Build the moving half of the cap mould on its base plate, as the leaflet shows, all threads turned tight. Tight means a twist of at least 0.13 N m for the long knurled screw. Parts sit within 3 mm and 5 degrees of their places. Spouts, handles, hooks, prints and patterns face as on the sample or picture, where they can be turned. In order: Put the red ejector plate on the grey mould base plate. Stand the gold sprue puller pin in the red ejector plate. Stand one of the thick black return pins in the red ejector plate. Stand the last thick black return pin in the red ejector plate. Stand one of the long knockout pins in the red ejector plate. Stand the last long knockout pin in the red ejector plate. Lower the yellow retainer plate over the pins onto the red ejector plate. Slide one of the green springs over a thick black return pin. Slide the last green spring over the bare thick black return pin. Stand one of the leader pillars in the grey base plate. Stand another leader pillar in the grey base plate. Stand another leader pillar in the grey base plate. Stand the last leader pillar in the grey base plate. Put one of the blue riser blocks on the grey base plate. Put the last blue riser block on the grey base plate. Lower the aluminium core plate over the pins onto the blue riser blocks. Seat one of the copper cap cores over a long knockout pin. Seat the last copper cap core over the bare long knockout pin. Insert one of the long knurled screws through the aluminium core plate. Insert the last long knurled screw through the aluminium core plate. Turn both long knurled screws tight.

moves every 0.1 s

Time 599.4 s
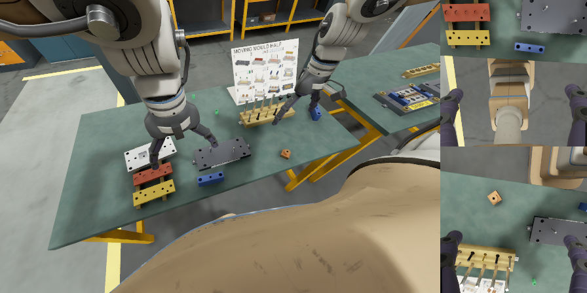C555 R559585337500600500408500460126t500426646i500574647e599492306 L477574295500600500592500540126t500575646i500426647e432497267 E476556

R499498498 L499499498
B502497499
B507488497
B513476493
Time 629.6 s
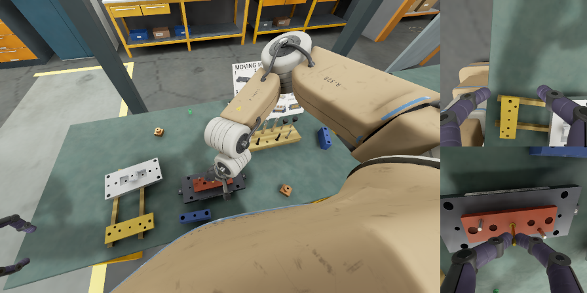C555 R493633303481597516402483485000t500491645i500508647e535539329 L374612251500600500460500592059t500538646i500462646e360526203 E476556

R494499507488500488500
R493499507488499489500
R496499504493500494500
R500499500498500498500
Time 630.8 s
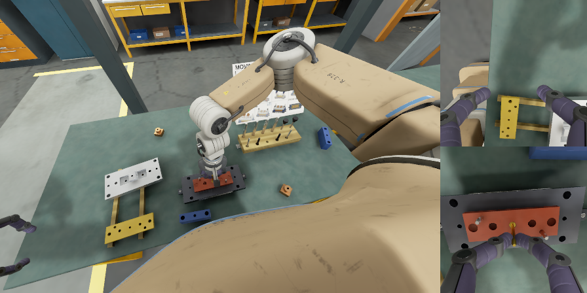C555 R491633305496600500401496487000t500491645i500508647e535538328 L374612251500600500460500592059t500538646i500462646e360526203 E476556

hold
hold
Rt500505498i500491496
Rt500499500i500499500
Rt500498500i500502500
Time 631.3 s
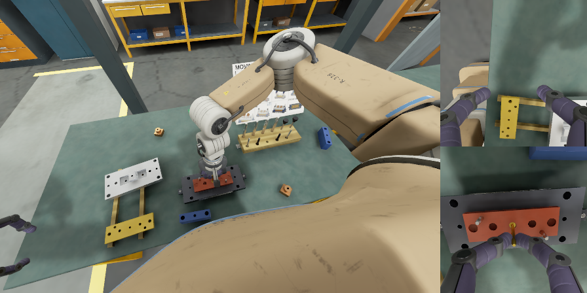C555 R491633305496600500401496487001t500491646i500509647e535538328 L374612251500600500460500592059t500538646i500462646e360526203 E476556

Rt500496500i500504500
Rt500492500i500510500
Rt500491500i500510500
Rt500495500i500506500
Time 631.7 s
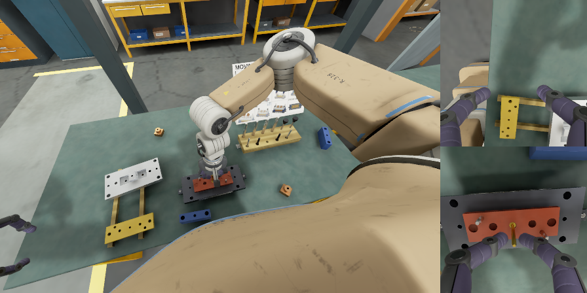C555 R491633305496600500401496487017t500483646i500516647e535538328 L374612251500600500460500592059t500538646i500462646e360526203 E476556

hold
hold
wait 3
R501494500
R501486500
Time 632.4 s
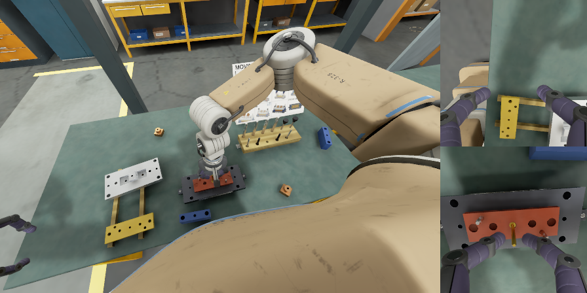C555 R491632305496600500401496487020t500481646i500518647e535537328 L374612251500600500460500592059t500538646i500462646e360526203 E476556

R502480499e502485501
R502477499e501481500
R508479505500498500500
R519485515500495500500
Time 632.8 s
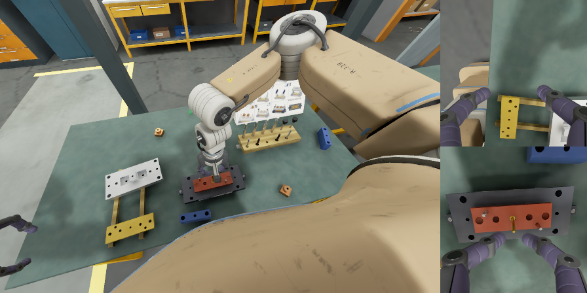C555 R492624306495600500401496486020t500481646i500518647e537531329 L374613251500600500460500592059t500538646i500462646e360527203 E476556

R529491525499492499500
R536495531500489499500
R539498533500488499500
R539498533500488499500
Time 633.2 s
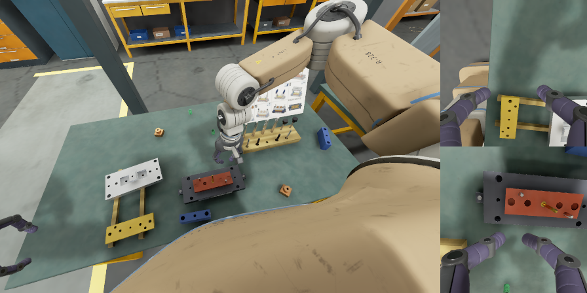C555 R507622319496600499404496471020t500481646i500518647e555528333 L374612251500600500460500592059t500538646i500462646e360527203 E476556

R539499533501489499500
R539500534501489499500e535495498
R540501535501488498500
R540502534501488499500
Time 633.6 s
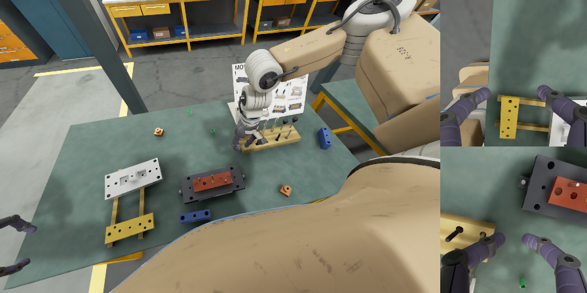C555 R524622334498600499411498455020t500481646i500518647e572526332 L374612251500600500460500592059t500538646i500462646e360527203 E476556

R539503532501488499500
R537505531501489499500
R533508528501490499500
R527511523501491499500
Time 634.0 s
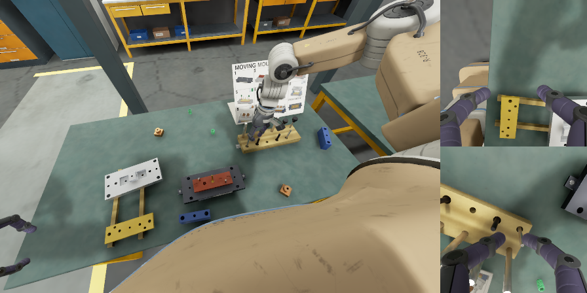C555 R540625347499600499420499441020t500481646i500518647e583527330 L374612251500600500460500592059t500538646i500462646e360527203 E476556

R518513515501494499500e501505500
R510515507e496505502
R503515502
R500514499
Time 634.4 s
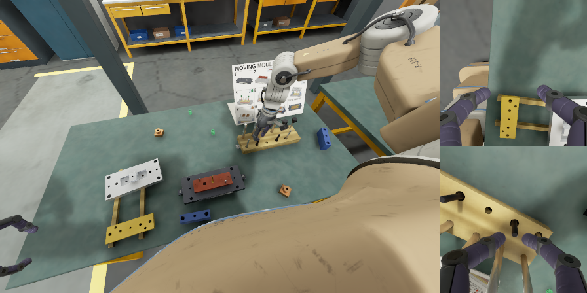C555 R545633352500600500423500436020t500481646i500518647e583531330 L374613251500600500460500592059t500538646i500462646e360527203 E476556

R500513499
R501511499
R501508498
R500503499
